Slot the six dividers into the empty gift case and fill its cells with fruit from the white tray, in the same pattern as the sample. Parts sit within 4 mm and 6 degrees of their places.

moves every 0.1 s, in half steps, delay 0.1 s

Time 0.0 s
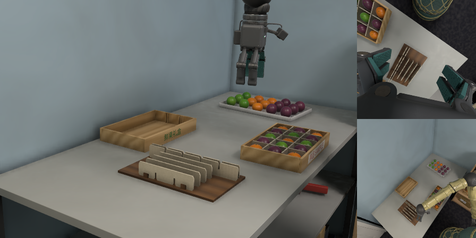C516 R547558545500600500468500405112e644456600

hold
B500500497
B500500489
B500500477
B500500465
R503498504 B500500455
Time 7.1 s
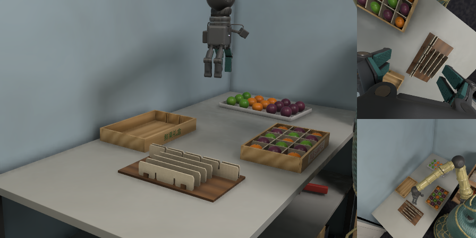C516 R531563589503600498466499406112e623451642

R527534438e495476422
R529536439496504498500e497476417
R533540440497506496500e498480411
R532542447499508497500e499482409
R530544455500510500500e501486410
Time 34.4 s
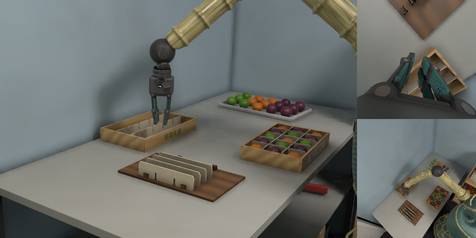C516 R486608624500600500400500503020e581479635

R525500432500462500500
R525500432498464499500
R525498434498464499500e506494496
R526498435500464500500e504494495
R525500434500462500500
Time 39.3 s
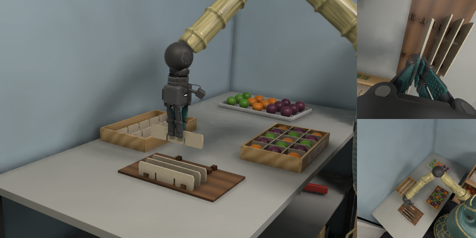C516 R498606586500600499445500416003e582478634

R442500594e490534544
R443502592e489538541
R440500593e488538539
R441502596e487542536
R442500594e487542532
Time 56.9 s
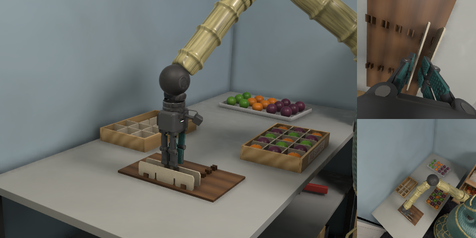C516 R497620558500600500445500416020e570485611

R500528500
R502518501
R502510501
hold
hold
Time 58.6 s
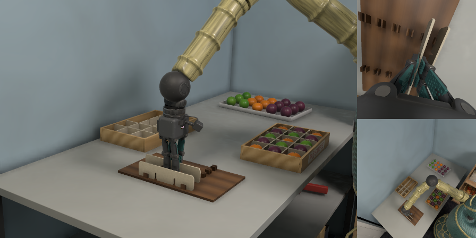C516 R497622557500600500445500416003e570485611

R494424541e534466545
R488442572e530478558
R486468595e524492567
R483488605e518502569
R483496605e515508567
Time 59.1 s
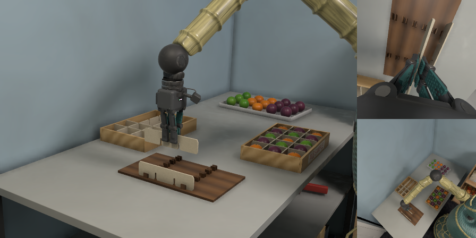C516 R495606572500600500445500416003e578479624

R483500605e514512564
R483502605e515514562
R482502607e516514561
R484500608e516516559
R485498606e517516557
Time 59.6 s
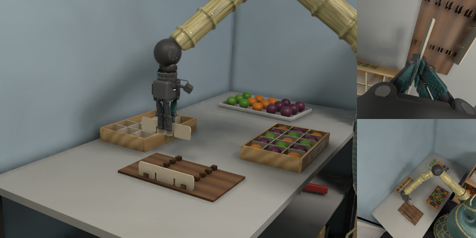C516 R490606601500600500445500416003e582482642

R484500608e516520554
R482500607e515522552
R482502607e514524551
R482500607e514524549
R483500605e513524546
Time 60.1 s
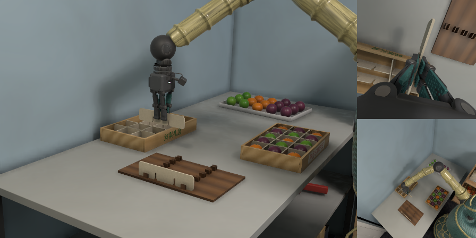C516 R486606630500600500445500416003e586488657

R484500603e511526543
R484500603e510526540
R485500597e508528535
R486504586e506528529
R488506572e502526523
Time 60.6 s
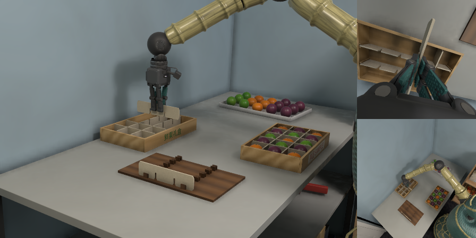C516 R481606658500600499445500416003e589496669

R490510559e500522518
R494514546e498520514
R496516531e498516510
R498514514e497512505
R498510504
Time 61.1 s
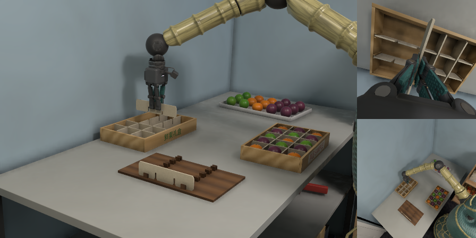C516 R479609673500600499445500416003e588502674

R500506500
hold
hold
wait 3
R499498497
hold
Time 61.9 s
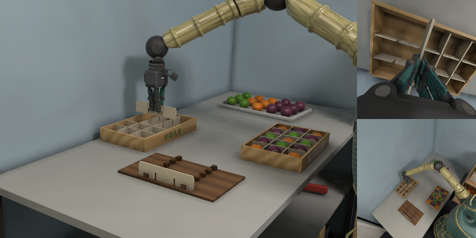C516 R479611674500600500445500416003e588503674

R501498498
R501498498
hold
hold
R501506498
R503514499
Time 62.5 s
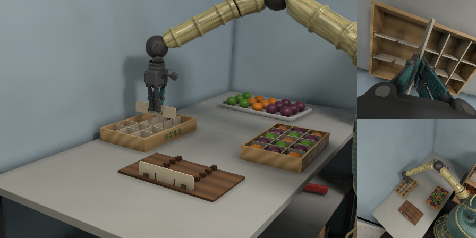C516 R479610673500600500445500416003e588503674

R503518499
R501518498
R501518498
R500518500
R500520500
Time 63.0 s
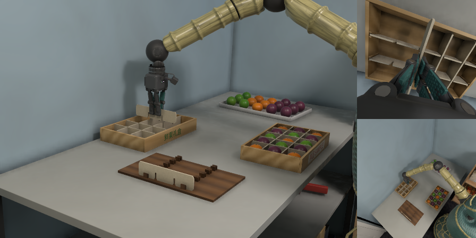C516 R479615673500600500445500416003e587505674

R500522500
R500526500
R500528500
R501528498
R501526498e497516507
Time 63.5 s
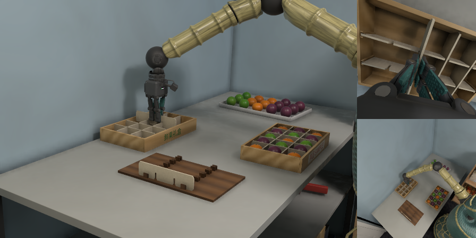C516 R479621673500600500445500416003e585508674

R501518498
R500510500500500500514
R500504500
hold
hold
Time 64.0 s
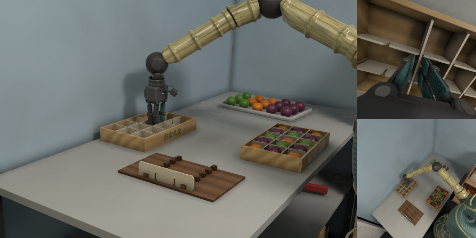C516 R479626673500600500445500416020e584510675

hold
hold
R500488500
R500476500
R499454497
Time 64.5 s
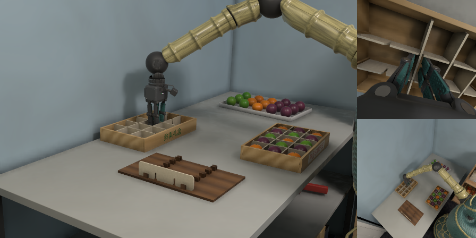C516 R479625673500600500445500416020e584510675

R501436489
R505430462
R508436433e513452477
R509458407e506458469
R510480394500500500500e496464463
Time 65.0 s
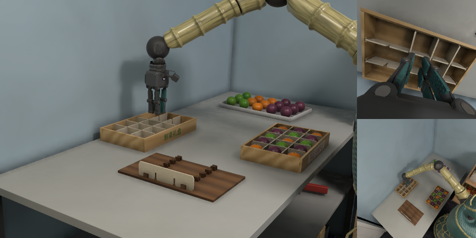C516 R480610666500600500445500416020e588500671

R510494390e489468457
R510498390e487472454
R512498391e485474453
R512498391e484476450
R512498391e483478448
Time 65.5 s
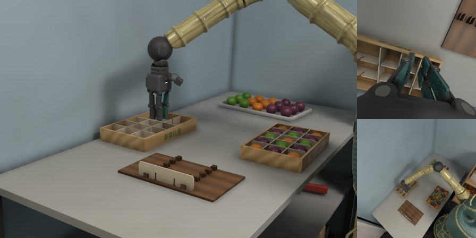C516 R483608634500600500445500416020e585491660

R511500388e481482447
R511500388e482482445
R512500391e481484442
R510498390e482484440
R510498390e483486439
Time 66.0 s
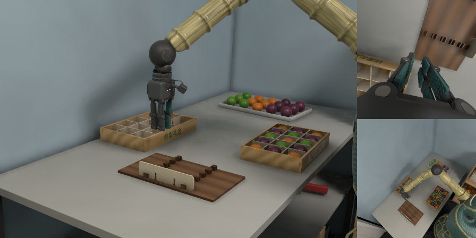C516 R486608604500600500445500416020e580486644

R512498391e484488437
R512500391e484492437
R512500391e483492434
R511500392e484494435
R511500399e485498438
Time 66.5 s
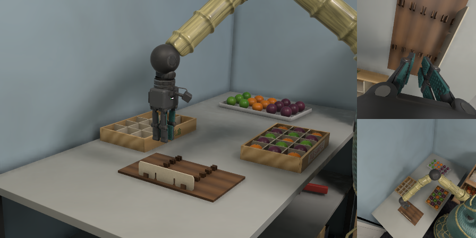C516 R489608575500600500445500416020e575482626

R509502411e486502445
R507506424
R507512439
R504518453
R504520469
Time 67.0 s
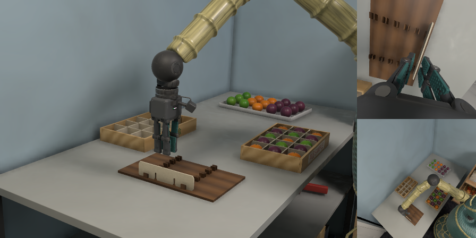C516 R492610554500600501445501416020e572482611

R501516483
R500512496
R500506500
hold
hold
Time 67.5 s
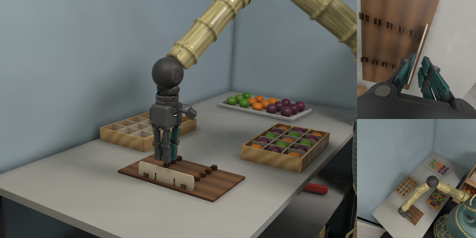C516 R492613550500600500445500416020e570484607

R502510501
R502522501
R502536501e487520500
R502546501
R502546501
R500538500
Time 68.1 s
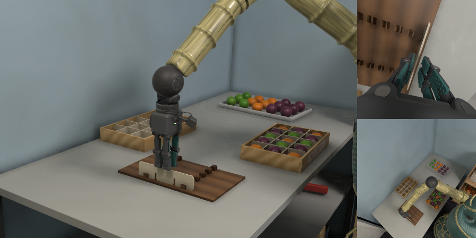C516 R492620551500600500445500416020e567488607

R500526500
R500514500
hold
hold
R500500500
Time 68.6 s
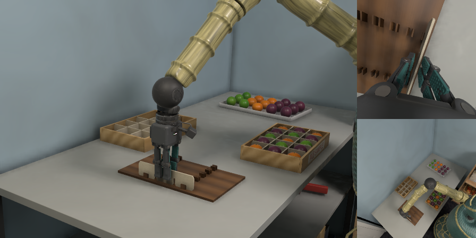C516 R492627551500600500445500416020e565491605

hold
hold
hold
R500500500500500500480
hold
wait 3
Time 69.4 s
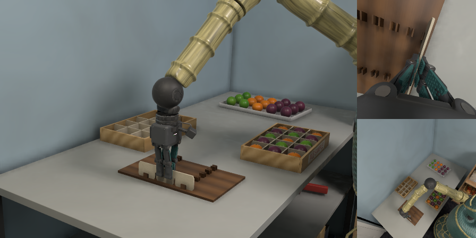C516 R492627551500600500445500416003e565491605

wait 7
R502490501
R500476500
R500452500e515478514
R500432504
R499422526
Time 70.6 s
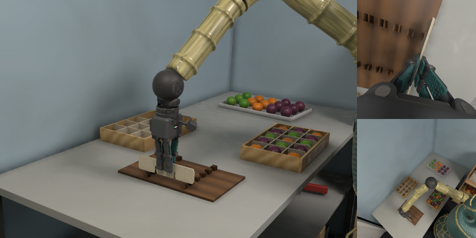C516 R492619551500600500445500416003e567488607

R499426553
R499446581e532474568
R498472603e526488576
R496492611e521498577
R495498613e520502574
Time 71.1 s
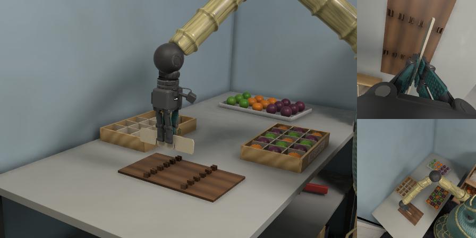C516 R492606570500600500445500416003e575480621

R498500612e520504569
R497500614e523504568
R498500612e524506567
R496500611e525508565
R496500611e523512564
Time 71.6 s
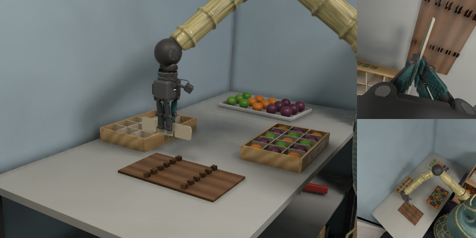C516 R491606601500600500445500416003e581481640

R498500612e524512562
R498500612e524514560
R496500611e524516556
R496500611e524520556
R496500611e523520553
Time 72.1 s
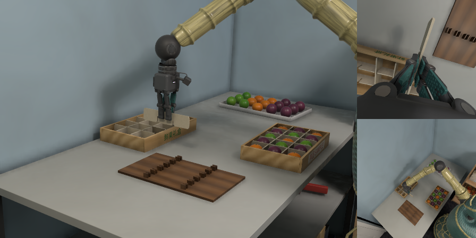C516 R490606631500600499445500416003e588485657

R497500614e524520551
R498500612e522522548
R496500611e522526548
R496500611e519526544
R497502605e515526538
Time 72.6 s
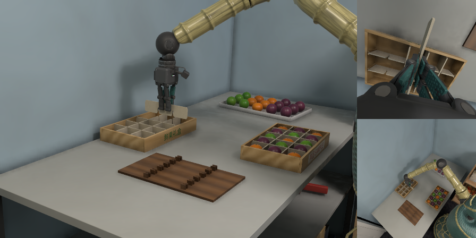C516 R489605658500600499445500416003e594492672

R498502592e513524533
R496504578e509524527
R498508565e505524522
R499516548
R499518535
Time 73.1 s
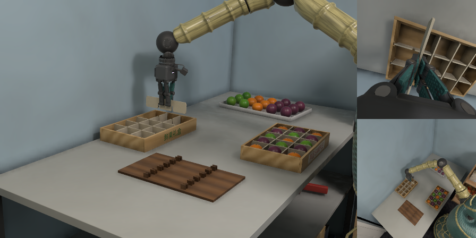C516 R488607684500600499445500416003e597499681

R500516518
R499510506
R500504500
hold
hold
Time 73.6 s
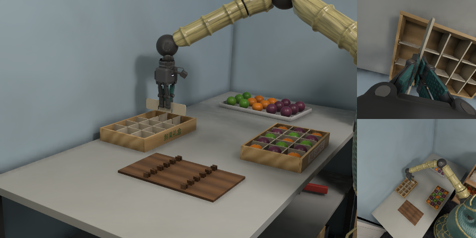C516 R488611687500600500445500416003e597502682

hold
R500508500
R499516502500502500500
R499520502
R500518500
R501518498
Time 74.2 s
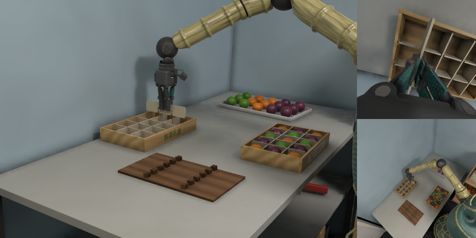C516 R488613688500600500444500417003e596503682

R501518498
R498520499
R498522499
R501526498e495516506
R501528498
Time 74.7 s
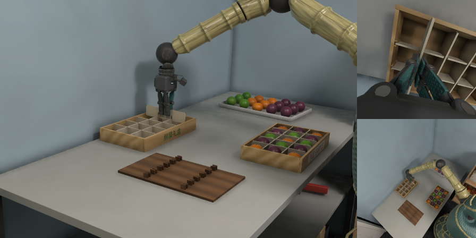C516 R488619688500600500444500417003e594506682

R500528500
R500526500
R501520498
R501512498500500500514
hold
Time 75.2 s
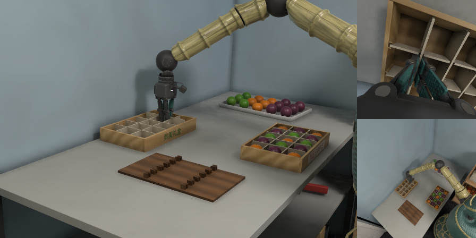C516 R488626688500600500444500417003e592509683

R500500500
hold
hold
R501500498
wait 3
R500490500
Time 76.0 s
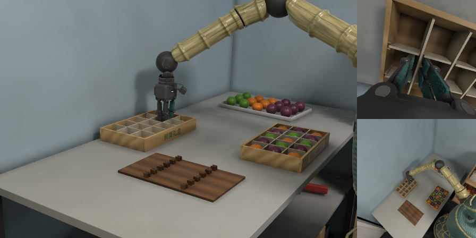C516 R488627688500600500445500417020e592510683

R500476500
R501456498
R505440503500502500506e521472501
R525430518500510500500e540462510
R547432536500518500516e556454518
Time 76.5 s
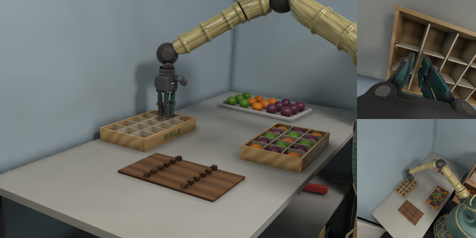C516 R489617688500600500443500418024e595505683

R567452550500526500500e566458525
R578476559500532500509e568466530
R582494561501534498500e568474530
R580498560501532498507
R576500554501530498500
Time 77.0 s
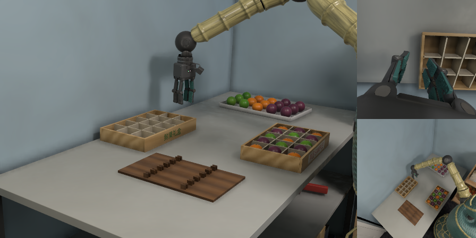C516 R506608701499600500426500433045e612495689

R567498550500526500505
R555498542500522500500
R548500534499518497500e537496515
R538498527501516498503e529498514
R528498520501512498504e521496508
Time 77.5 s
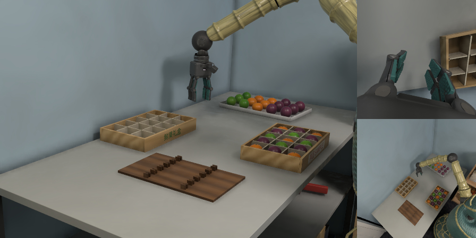C516 R524608715500600500412500453060e626491694

R516498512500508500500
R510500507
hold
hold
hold
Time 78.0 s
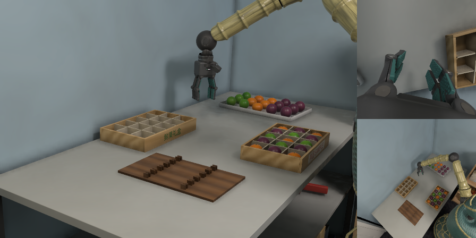C516 R527608718500600500409500458061e630491696

hold
hold
hold
R499498497
hold
hold
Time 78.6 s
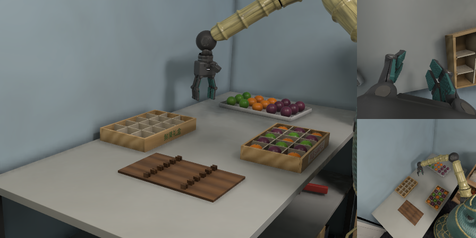C516 R527608717500600500409500458061e629491696

hold
Re490490489
Re476476471
Re467466458
Re463464452
Re461466451
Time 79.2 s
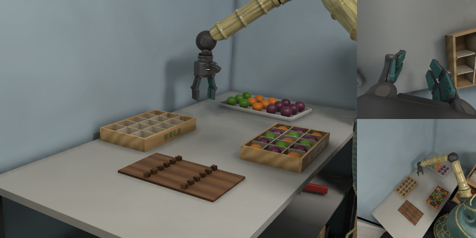C516 R527608717500600500409500458061e625486691

Re461472451
R502500501e461474451
Re461478451
Re461480452
Re459484452
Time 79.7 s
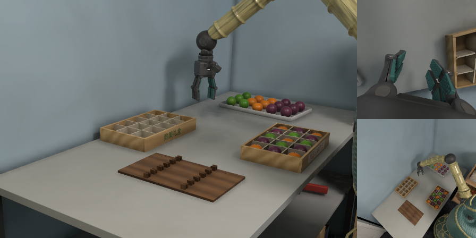C516 R527608717500600500409499458061e615479678

Re466488460
R501498498
hold
hold
hold
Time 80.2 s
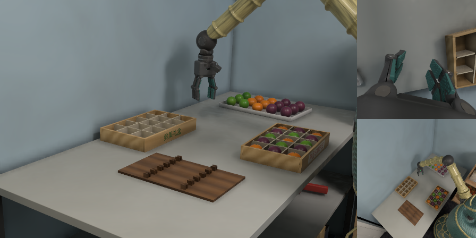C516 R527608717500600500409499458061e609476670

hold
R506498505501504498500
R518500513501508498500
R533500524500514500500
R548498534500518500500
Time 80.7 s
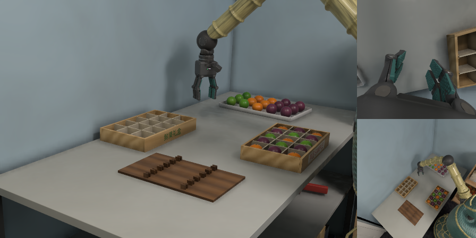C516 R529608719500600500408500460061e609476670

R566498547500524500500
R577498557500530500500
R582498561500534500500
R584500562500534500500
R585500563501532498500e541494522
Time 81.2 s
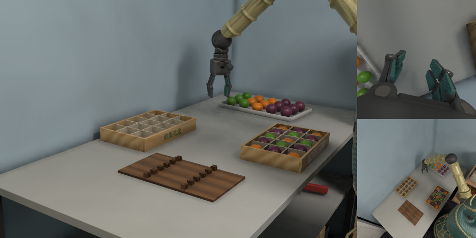C516 R547608732500600499401500484061e618473674

R585498563501534498500
R584498562500534500500
R584498562502534501500
R585500563503534499500
R585498563501532498500
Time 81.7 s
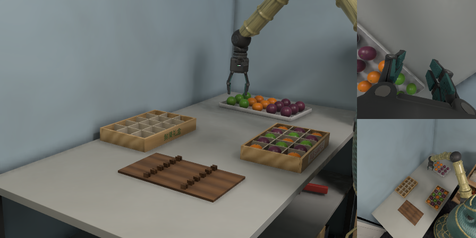C516 R569608749499600499401499515061e629472680

R585498563501532498500
R584498562501534498500e532508522
R577498557501530498500
R569500551500528500500
R561502544500524500500
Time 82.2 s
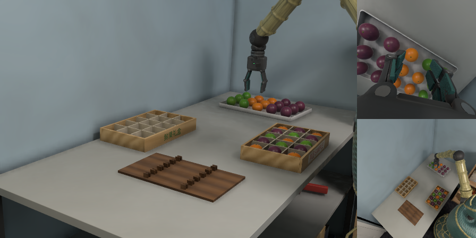C516 R592608766500600500410500544061e638474685

R554506539501522498500
R544510534503518499500
R534516525503514499500
R525520516501510498500
R517520510500506500500
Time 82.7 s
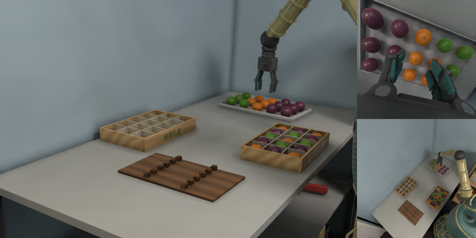C516 R605611776500600500420500560061e641477690

R508516506
R504510502
hold
hold
hold
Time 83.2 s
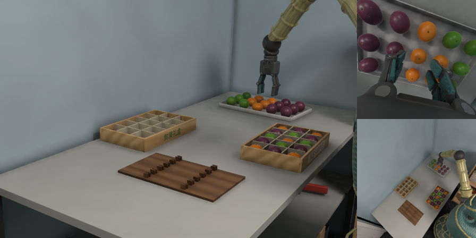C516 R608615778500600500422500562061e642480692

R499498497
hold
hold
R498506499
R494516499
R492530498
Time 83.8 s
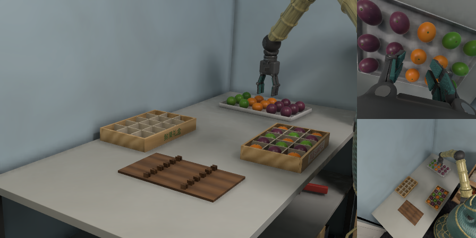C516 R607615778500600500422500562061e641480692

R492540498
R496540498
R500532500
R501520498
R500510496
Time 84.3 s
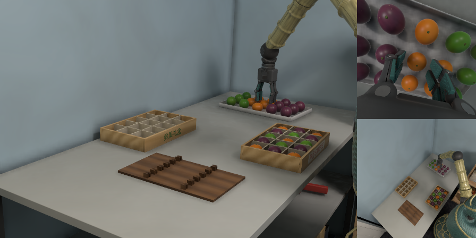C516 R606624778500600500422500562061e639486696

R499502497
hold
hold
hold
R501498498500500500480
hold
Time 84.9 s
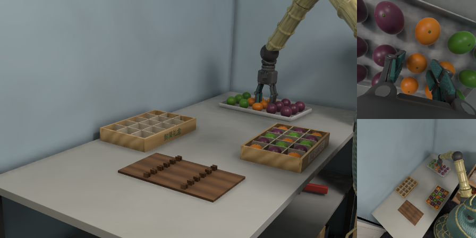C516 R606626778500600500422500562061e638486696

hold
hold
hold
R499498497500500500495
hold
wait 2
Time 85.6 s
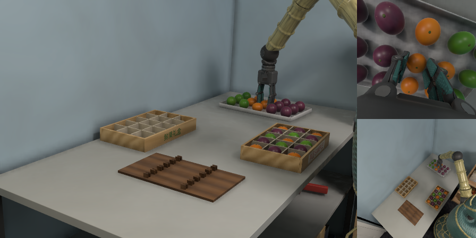C516 R606626778500600500422500562045e638486696

R500488500
R500476500e507488494
R499454497e511476485
R496434494501498498500e511466477
R484420483501492498500e506456465
R467418467500484500500
